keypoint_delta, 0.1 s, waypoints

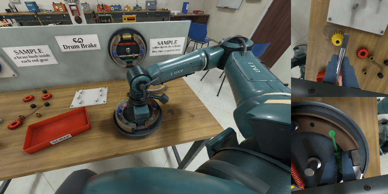R -21 388 272, 0 100 1, 19 1 -98, 11. L -590 282 182, 0 100 0, -20 0 98, 10. Base. Head -29 43. Camera 436, 0 68 73, 100 0 0

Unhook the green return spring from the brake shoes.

R485493498532499496526499517 L499500500504500489500500510 B500500500 E501500
